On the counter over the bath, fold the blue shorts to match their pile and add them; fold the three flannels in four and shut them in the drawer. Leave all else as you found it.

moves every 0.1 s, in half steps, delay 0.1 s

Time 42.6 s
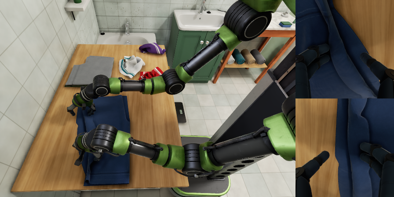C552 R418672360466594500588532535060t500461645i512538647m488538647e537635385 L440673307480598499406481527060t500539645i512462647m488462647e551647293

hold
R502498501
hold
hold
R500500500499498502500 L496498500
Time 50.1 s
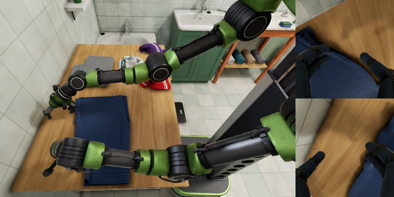C552 R398662352461592499570530565079t500452645i512547647m488547647e517610382 L428664295485599500413487548060t500539645i512462647m488462647e535637288

R514496498504492497500 L537502482500492500500
R514498498504490497500 L538504485500492500500
R516498499504490497500 L538506485500492500500
R516498499504488497500 L537508487502492501500
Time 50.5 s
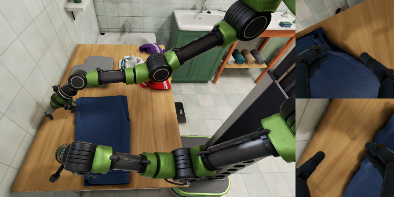C552 R399662352463593499567527569079t500452645i512547647m488547647e517611382 L434665292486599500411487544060t500539645i512462647m488462647e540641287

R516498499504488497500 L537512487501492503500
R517498497504488497500 L537514487501492503500
R519500498504488495500 L537518489501492503500
R521500497507484495500 L534520490501492503500
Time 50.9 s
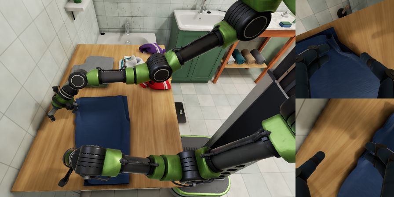C552 R402662351464593499562525574079t500452645i512547647m488547647e518612383 L440667289485599500409486540060t500539645i512462647m488462647e546645286

R526500497507480495500 L527522491500492504500
R529498494509476495500 L514524494500492504500
R532500493508474493500 L500522496502492505500
R532500493508474493500 L488518497502494505500
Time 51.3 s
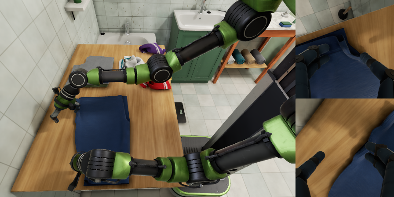C552 R405663351467595499554520582079t500452645i512547647m488547647e518613383 L445671287482598499408484535060t500539645i512462647m488462647e552648286

R531500495509474491500 L482514496499496506500
R531500495509474491500 L479508499500496504500
R532498493508474493500 L474504499500498504500
R532498493508474493500 L469502500
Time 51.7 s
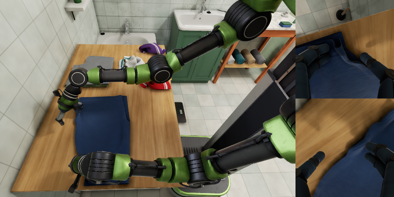C552 R410663349472596499542513590079t500452645i512547647m488547647e519613383 L442674287480598499407481532060t500539645i512462647m488462647e552648286

R531500495506474492500 L465502499500500504500
R529500496506476492500 L462500500
R527500495505478494500 L462500500498500504500
R525500494505478494500 L462500500
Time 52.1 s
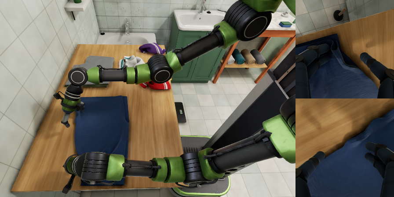C552 R415663348476597499528507596079t500452645i512547647m488547647e519613383 L436674286478598500407479531060t500539645i512462647m488462647e548646286

R525500494505478494500 L462500500498500504500
R524500496505478494500 L462500500
R527500495503478493500 L465500499
R529500496503478493500 L469500500501502503500m500502500
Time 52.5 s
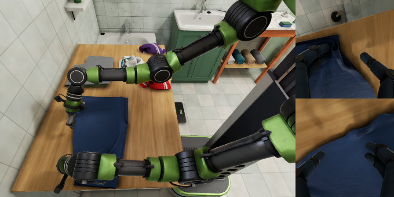C552 R419664347480598500515503599079t500452645i512547647m488547647e518612382 L429674286477597499408479532060t500539645i512463647m488461646e543643286

R527500495503478493500 L474494503499504502500
R526500497504478495500 L481484507499510502500
R521500497503482495500 L486472511498514499500
R519500498502486496500 L491468514496518498500m500502500
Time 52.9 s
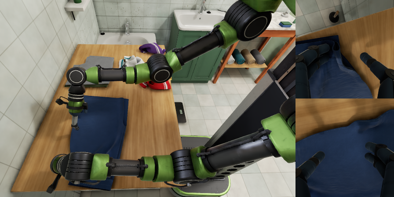C552 R423664346484599500502501600079t500452645i512547647m488547647e518612382 L424673287477597499408478534060t500539645i512463647m488462646e538640285

R514498498502492496500 L496462513495518497500m500501500
R512498499501494498500 L499464515495520496500m500499500
R508498502501496498500 L501468512497516496500m500499500
hold
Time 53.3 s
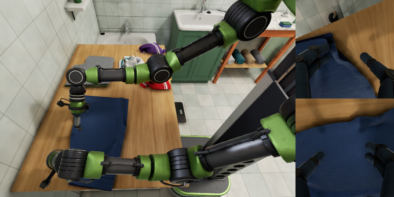C552 R426664345486599500495500600079t500452645i512547647m488547647e518612381 L423668289478598499412481544059t500539645i512463647m488463646e535637286

R504498502
hold
hold
R502498501 L511496505498506499500t500508500i500491500m500491500
R500498500 L520492510496512498500t500510500i500490500m500490500
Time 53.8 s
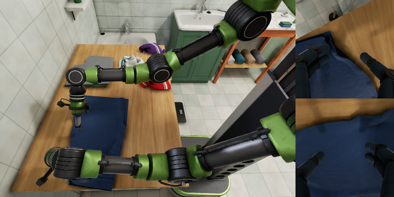C552 R426664345486599500494500600079t500452645i512547647m488547647e518611381 L423666289479598500414482548060t500539645i512463647m488463646e534636285

R500498500499502502500 L529492514496516498500t500508500
R500498500 L534490516496520498500
R500498500499502502500 L539490521495524497500
R498498499499502502500 L543488525495528497500
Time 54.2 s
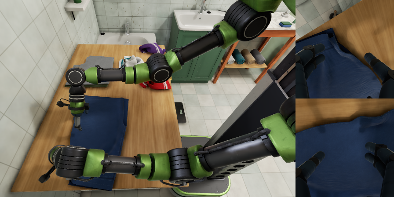C552 R425664345486599500495500600079t500452645i512547647m488547647e518611381 L426665291480598499418484555078t500548645i512453647m488453647e536637286

R498498499499504502500 L548490530494530495500
R498498499 L551490533495532496500
R498498499499504502500 L553490537494534495500
R497500501 L555492542494538495500
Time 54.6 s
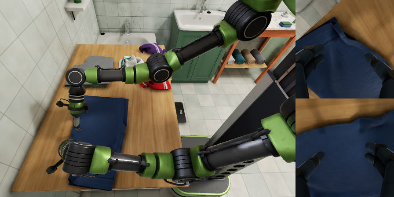C552 R425664345485599499497500600079t500452645i512547647m488547647e517611381 L434663296482598499428487569078t500548645i512453647m488453646e539640287

R498500499501504503500 L555494547493540497500
R497500501 L555496551495540497500
R498500499498502504500 L557500556495540497500
R498502499498502504500 L556500563493542497500
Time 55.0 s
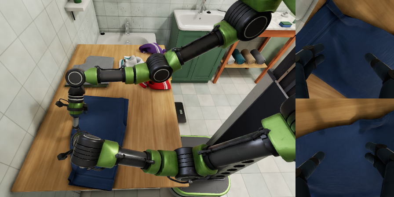C552 R424665345484599500499500600079t500452645i512547647m488547647e517610381 L443663303483599499446491583078t500548645i512453647m488453646e542642289

R500502500 L555502571493542497500
R500502500 L553504574493542497500
R500502500500502500500 L551506578495540497500
R500502500 L549508579495538497500
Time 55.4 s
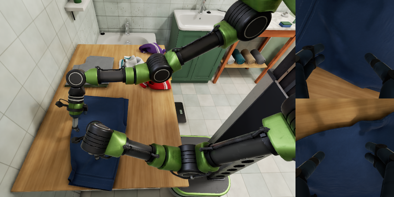C552 R423665344483599500500500600079t500452645i512547647m488547647e517611381 L453663314485599499468496595078t500548645i512453647m488453646e546644292

R502502501 L546512575496536498500
R502502501 L540512573496534498500
R504504502 L536514568496532498500
R504508502 L530516563496530498500
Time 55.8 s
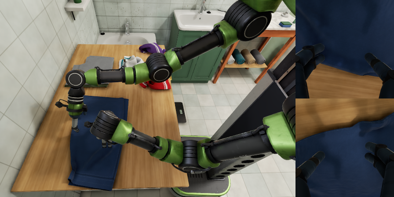C552 R422666344483599500501500600079t500452645i512547647m488547647e517610381 L460665327485599499489499599078t500548645i512453647m488453646e548646297

R504518500 L523524553496526498500
R504526500 L517528544498522499500
R503530499 L511532532498518499500
R504530502 L507532519498512499500
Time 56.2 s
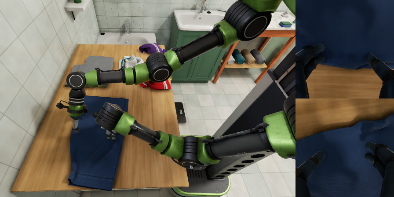C552 R422669344483599500501500600079t500452645i512547647m488547647e517609381 L465669337486599499506502600078t500548645i512453647m488453646e549646300

R504520502 L504522511
hold
hold
hold
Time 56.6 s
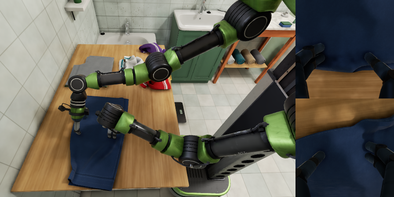C552 R422673344483599500501500600079t500452645i512547647m488547647e516609381 L465673340486599499511502599078t500548645i512453647m488453646e550646301

hold
R504500500 L502502501
R503502499 L500504500
R502504501 L500508500
R502504501 L501508498
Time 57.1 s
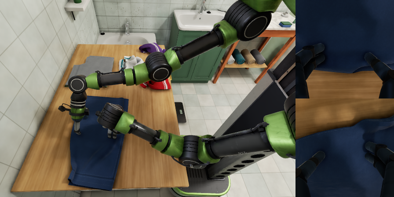C552 R422674344483599500500500600079t500452645i512547647m488547647e516609381 L465674340486599499511502599078t500548645i512453647m488453646e550646301

R504506502 L503508499
R504504502 L502506501
R504504502 L502506501
R502504501 L500508500
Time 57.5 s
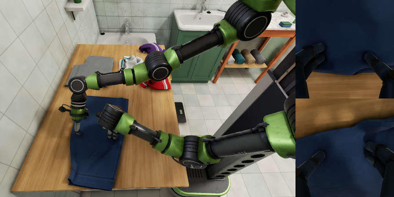C552 R422675344483599500501500600079t500452645i512547647m488547647e516608381 L465675340486599499511502599078t500548645i512453647m488453646e550646301

R503504499 L500508500
R503506499 L500508500
R504504500 L500506500
L500508500
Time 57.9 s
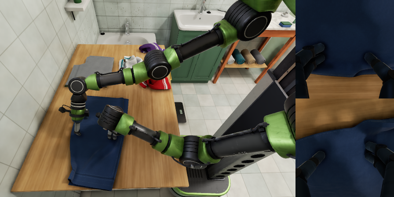C552 R422676344483599500501500600079t500452645i512547647m488548646e515606380 L465677340486599499511502599079t500548645i512453647m488453646e551646301

R504502502499500502500 L500506500
hold
R504504502
hold
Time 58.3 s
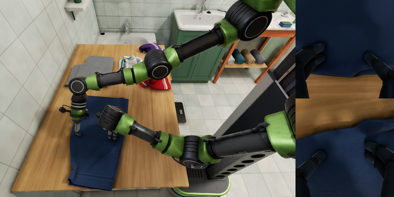C552 R422676344482598500501500600079t500452645i512547647m488548646e515606380 L465677340486599499511502599079t500548645i512453647m488453646e550646301

Lm500499501
Lt500501501
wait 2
Lt500501500
hold
R502504501500500500500m500499501
R502506501504502500500
R503506499506502501500
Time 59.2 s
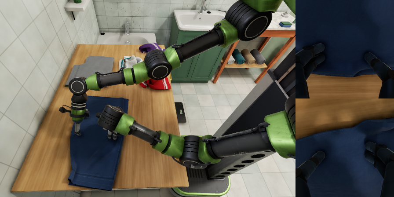C552 R422676344482598500501500600079t500452645i512547647m488548646e515605380 L465677340486599499511502599079t500548646i512453647m488453647e550646301

hold
hold
hold
hold
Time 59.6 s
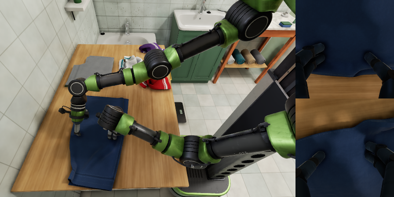C552 R421677344482598503502497600079t500452645i512547647m488548647e515604379 L465677340486599499511502599079t500548646i512453647m488453647e550646301

Lt500502499
hold
Rt500499500
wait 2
Rt500505500i500495500m500495500 Lt500494501i500505500m500504500
hold
R504506502t500505500 Lt500494501i500505500m500505500
Rt500505500i500495500m500495500 Lt500495500i500505500m500505500
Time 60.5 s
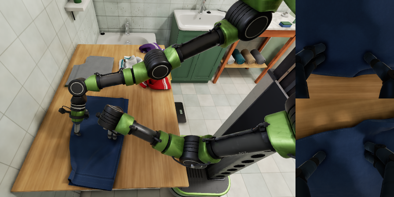C552 R421677344482598503502497600075t500454645i512544647m488547647e515604379 L465677340486599499511503599075t500546645i512456647m488453647e550646301

R505506503t500506500i500495500 Lt500495500i500505500m500505500
Ri500495500m500495500 Lt500495500i500505500m500505500
Rt500505500i500495500m500495500 Lt500495500i500505500m500500501
Rt500505500i500495500m500495500 L503506499t500495500i500505500
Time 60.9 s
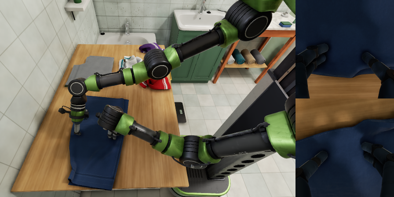C552 R421677344482598503502497600068t500457645i512539647m488546646e514604379 L465677340486599499511502599068t500543645i512461647m488455646e550646301

Rt500505501i500495500m500494501 Lt500495500i500505500
Rt500505501i500495500m500499501 Lt500495500i500505500
R506508501t500505500i500495500 Lt500495500i500505500
Rt500505500i500495500 Lt500495500i500505500
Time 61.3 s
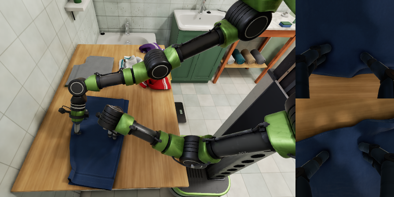C552 R421677344482598503502497600062t500460646i512534647m488544647e515604379 L465677340486599499511502599063t500540645i512466647m488454647e550646301

R505508503t500505500i500495500m500500499 Lt500495500i500505500
Rt500505500i500495500 Lt500495500i500505500
Rt500505500i500494500 Lt500495500i500505500
R507506503501500498500t500505500i500494500m500500501 Lt500495500i500506500
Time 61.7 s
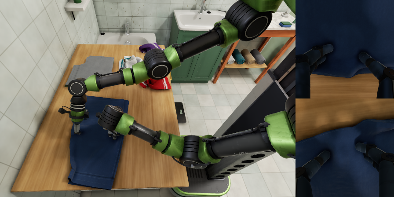C552 R421677344482598503501497600058t500462646i512528647m488546646e514604379 L465677340486599499511502599057t500536646i512470647m488455647e550646301

Rt500505500i500494500 L503508499t500495500i500506500
Rt500505500i500494500 Lt500495500i500506500
R505508503t500505500i500494500 Lt500495500i500506500
Rt500506500i500494500 L503506499t500494500i500506500
